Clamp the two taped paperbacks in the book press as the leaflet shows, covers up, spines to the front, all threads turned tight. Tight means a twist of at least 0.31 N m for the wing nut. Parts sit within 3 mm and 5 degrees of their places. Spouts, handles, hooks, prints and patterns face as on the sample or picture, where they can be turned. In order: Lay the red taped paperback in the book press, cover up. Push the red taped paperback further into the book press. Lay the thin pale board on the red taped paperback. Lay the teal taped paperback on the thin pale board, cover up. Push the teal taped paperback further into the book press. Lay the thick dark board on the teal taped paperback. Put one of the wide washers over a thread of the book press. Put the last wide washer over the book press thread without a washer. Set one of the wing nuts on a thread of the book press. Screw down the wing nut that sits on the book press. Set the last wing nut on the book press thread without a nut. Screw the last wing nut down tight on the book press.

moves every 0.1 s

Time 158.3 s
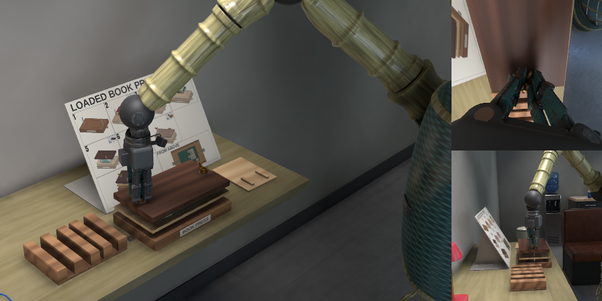C529 R449749647500600500532500405015e538612667

R500498500501552500500
R500498500500552500500
R500498500500552500500
R500497500501552500500
R500497500501552500500
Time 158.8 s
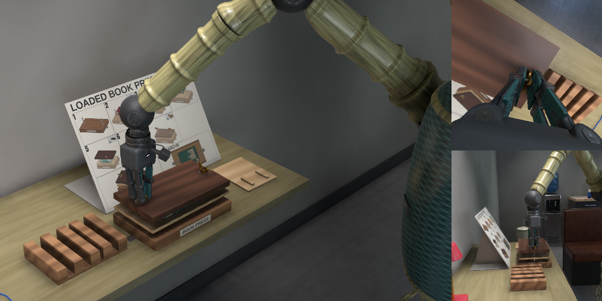C529 R449749647500600500437500422015e538610646

R500496500500551500500e502502467
R500495500500552500500e503503466
R500495500501552500500e503505464
R500494500501552500500e503506464
R500494500500551500500e503508464
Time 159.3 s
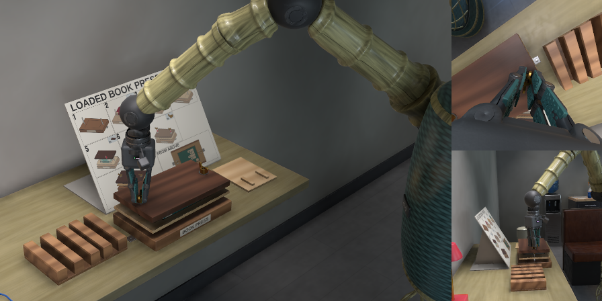C529 R449749647500600499400500501015e539613628

R500493500501552500500e503510463
R500493500501548500500e503510467
R500492500501530500500
R500492500501510500500
hold
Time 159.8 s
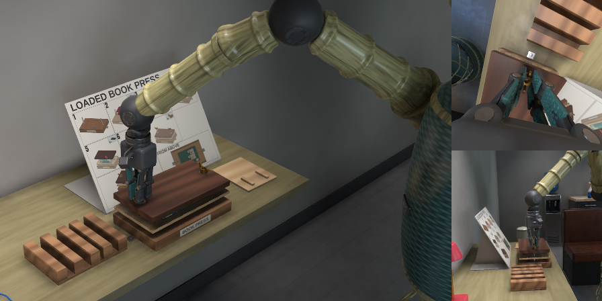C529 R449749647500600500422500563015e539617615

hold
R500498500500499500540
R500502500500496500540e498497513
R501504500501479500540e497491527
R501504501501461500525
